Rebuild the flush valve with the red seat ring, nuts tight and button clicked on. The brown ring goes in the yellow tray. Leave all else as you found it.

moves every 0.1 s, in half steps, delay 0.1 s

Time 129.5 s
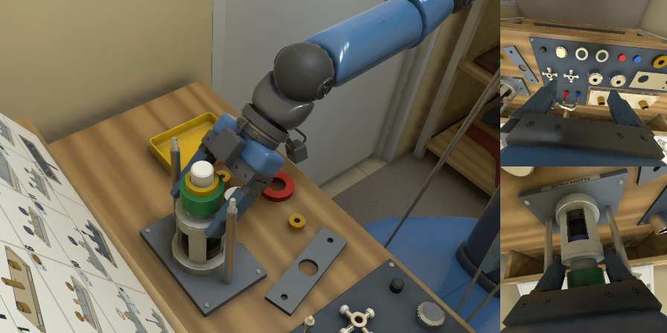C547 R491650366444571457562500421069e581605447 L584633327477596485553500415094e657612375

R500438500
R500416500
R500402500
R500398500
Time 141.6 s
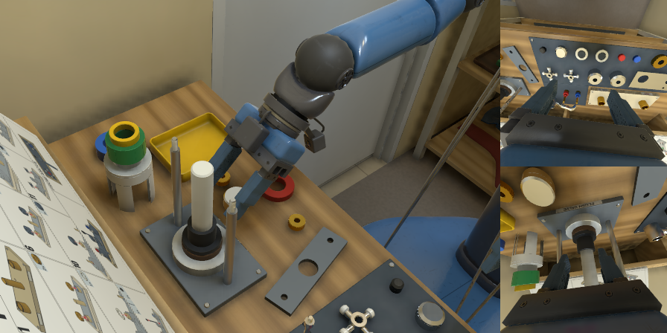C547 R498652372444571456562500421054e589609454 L584633327477596485553500415094e657612375

R473536479
R477528486
R485520490
R492510495
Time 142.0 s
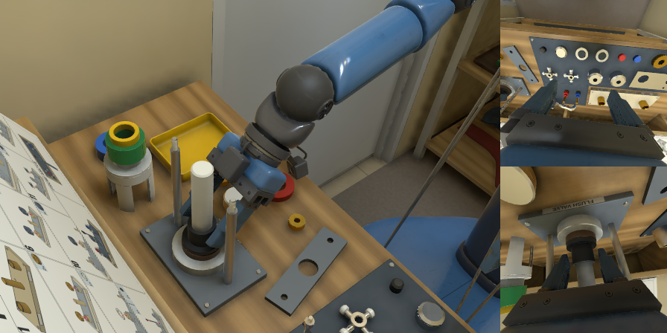C547 R493660367444571456562500421054e582605447 L583633327477596485553500415094e657612375

hold
R500500500
R500500500500500500474
hold
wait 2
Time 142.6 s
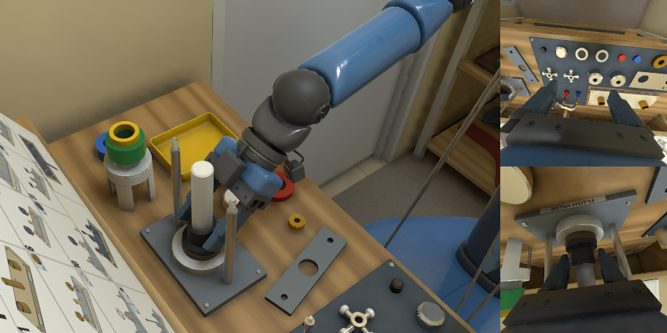C547 R492660366444571456562500421054e581605446 L584633327477596485553500415094e657612375

hold
hold
hold
hold
R500484500
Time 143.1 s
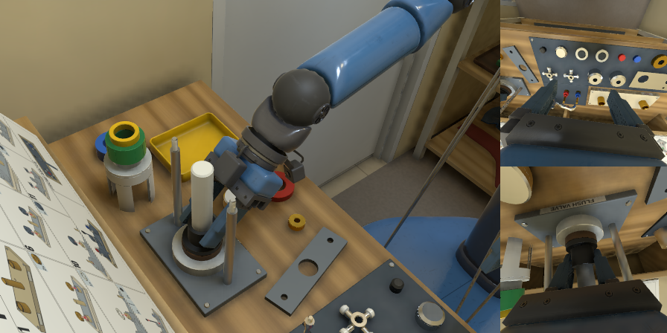C547 R492660366444571456562500421039e581605446 L584633327477596485553500415094e657612375

R500462500
R500436500
R500414500
R500400500
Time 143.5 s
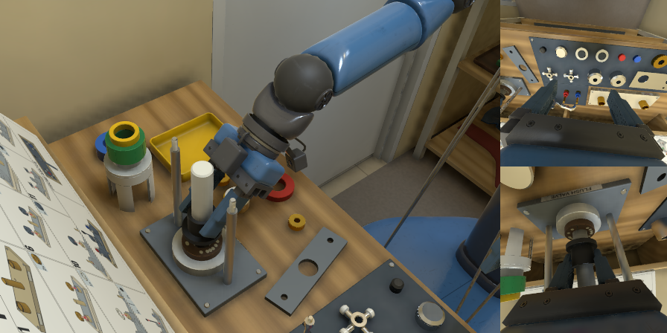C547 R492652366444571456562500421039e582605447 L583633327477596485553500415094e657612375

R500394500
R500392500
R503396501
R515412505
